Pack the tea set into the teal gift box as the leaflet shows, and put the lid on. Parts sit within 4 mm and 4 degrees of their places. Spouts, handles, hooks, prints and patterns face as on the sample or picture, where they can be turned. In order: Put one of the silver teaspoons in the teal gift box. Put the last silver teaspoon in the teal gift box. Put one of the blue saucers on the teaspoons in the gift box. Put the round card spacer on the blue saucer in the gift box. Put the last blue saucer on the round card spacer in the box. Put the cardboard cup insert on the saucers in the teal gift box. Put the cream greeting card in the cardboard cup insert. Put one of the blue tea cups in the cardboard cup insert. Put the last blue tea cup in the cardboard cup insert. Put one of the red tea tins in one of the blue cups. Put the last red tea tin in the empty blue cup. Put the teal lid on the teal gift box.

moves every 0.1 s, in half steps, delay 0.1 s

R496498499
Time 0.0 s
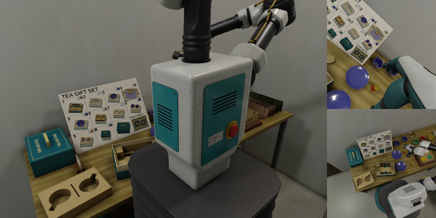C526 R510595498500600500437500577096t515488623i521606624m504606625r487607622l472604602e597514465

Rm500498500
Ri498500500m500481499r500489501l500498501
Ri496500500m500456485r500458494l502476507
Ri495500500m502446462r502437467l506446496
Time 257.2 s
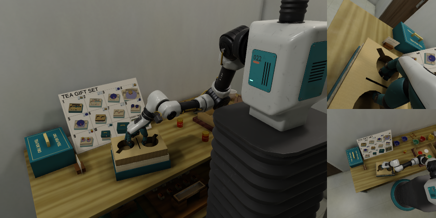C526 R465647456501600505402502479027t515526625i524568625m506567625r490543556l478541551e557610497

R501512502493500502500
R501510502
R502506501
R501502498
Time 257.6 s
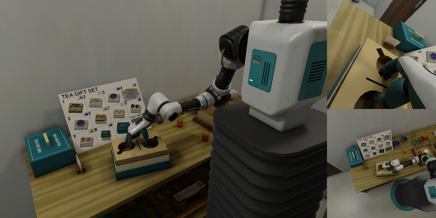C526 R465650457500600501402500479027t515526625i524568625m506568625r490543556l478541551e559608501

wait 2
R501500498t501511497i500495499m500496498
Rt500504500i500498500m500499500
Rt500499500i500501500m500501500
Rt500497500i500503500m500503500
Rt500495500i500505500m500505500
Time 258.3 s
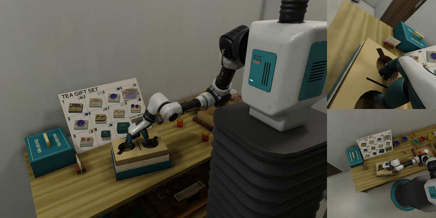C526 R465650457500600501402500479030t515524625i524569625m506569625r490543556l478541551e559608501

Rt500489500i500512500m500511500r500500503l500500503
Rt500491500i500508500m500508500r500499504l500499503
Rt500495500i500504500m500504500r500498507l501498506
Rr500499504l500499503
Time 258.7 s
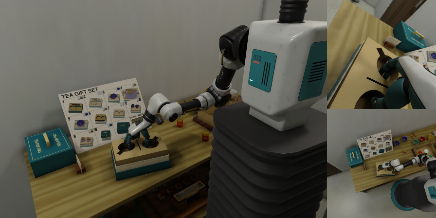C526 R465651457500600501402500479049t515515625i524579625m506579625r490542559l478541554e559608500

Rr500500503l500500503
Rr500500502l500500502
Rr500500502
Rr500500502
R499496498l501500501
R499492498r500499501
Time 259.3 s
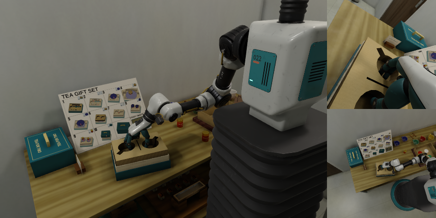C526 R465651457500600501402500479050t515514625i524579625m506579625r490541565l478540558e559608500

R499482498r500499501
R501474496l500499501
R501466496
R501464498
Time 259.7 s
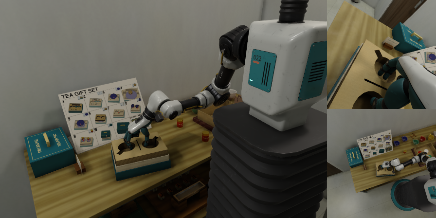C526 R465647457500600501402500479050t515514625i524579625m506579625r490540566l479539560e558607502

R501474498
hold
hold
hold
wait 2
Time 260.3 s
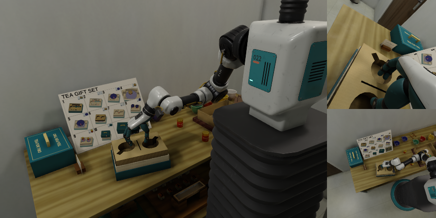C526 R465643457500600501402500479050t515514625i524579625m506579625r490540566l478539560e556604506

R497500495
hold
hold
hold
R481474494501496502500t500512499i500488500m500489500
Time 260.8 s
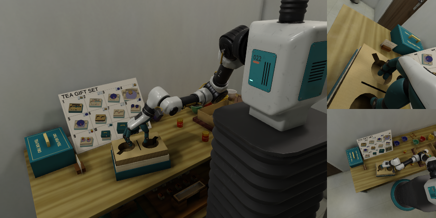C526 R465643456500600501402500478050t515514625i524579625m506579625r490540566l478539560e556605505

R459452490503492503500
R428452483507486504500t500504500i500495500m500496500
R407470477509484505500t501504499i499499499m500499499r500500499l501500499
R397484474510484507500t500502500i500497500m500497500r500501500
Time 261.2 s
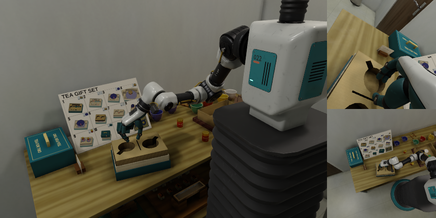C526 R457637455498600503404499473030t515524624i524569625m506570625r490540566l478539560e547605503

R395488476510484509500t500503500
R396492478510484509500t500500501i500500501m500500501
R396496478508484509500t501505499i500498499m500498499r500500499
R396502478508484509500t500502500i500499500m500499500r500499500l500500501
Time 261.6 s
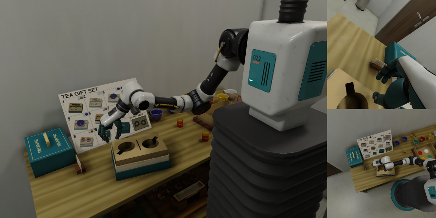C526 R436635451492599509407497462026t515526624i524567626m506567625r490541566l479539559e532611485

R396508478508484509500t500504499i500497499m500498499l500501500
R398516479509484511500t500507498i499495499m500496499r500500497l500501498
R406524481507484510500t500499500i500501500m500500501r500501500l500500501
R423538484507486510500r500500501l500500501
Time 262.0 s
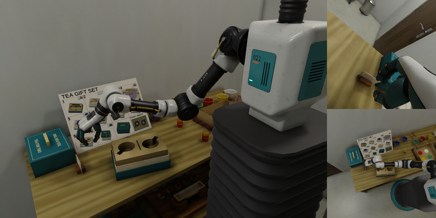C526 R414637447486598513413494452018t515531623i523564625m506565624r490540565l479539559e517608469

R443546490505488510500t500495502
R466550494506490508500t500498501
R484544497504492507500
R496528499
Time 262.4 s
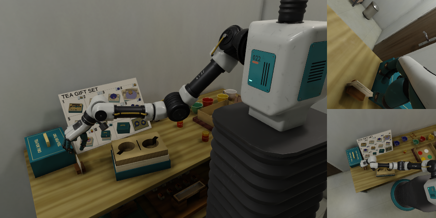C526 R400646445480597516418492443023t515528624i524566625m506566626r490540566l479539560e508603460

hold
hold
R504498499
hold
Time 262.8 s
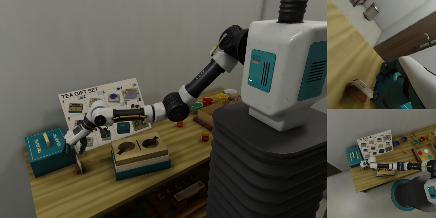C526 R399650445478596516419491442023t515528624i524566625m506566626r490540566l479539560e508603459

hold
hold
R504494501
R506494502
hold
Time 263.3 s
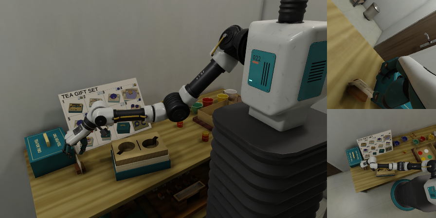C526 R399650445477596516419491442023t515528624i524566625m506566626r490540566l479539560e508603459

hold
hold
R502514499
R502534499
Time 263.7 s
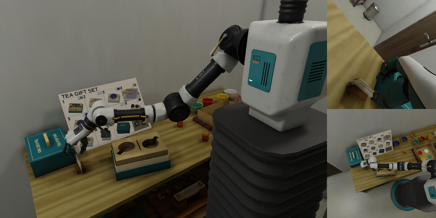C526 R400650445477596516419491442023t515528624i524566625m506566626r490540566l479539560e508604459

R502540499499500498500
R502530499
R502516501
hold
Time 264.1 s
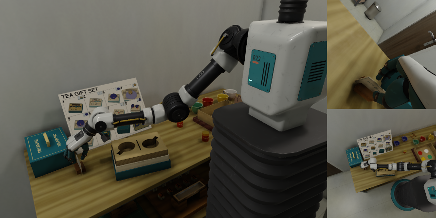C526 R400658445479596516419492442023t515528624i524566625m506566626r490540566l479539560e507603458

hold
hold
Rt500506500i500496500m500494500
hold
Rt500505500i500496500m500494499
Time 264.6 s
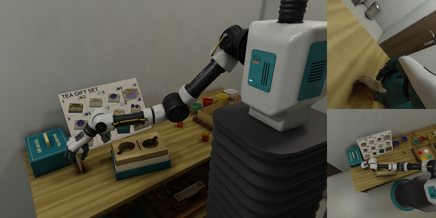C526 R400658445479596516419492442018t515531624i524564625m506563626r490540566l479539560e507603458

Rt500505500i500496500m500494499
Rt500504500i500496500m500495500
Rt500505500i500496500m500496500
Rt500505500i500496500m500495500
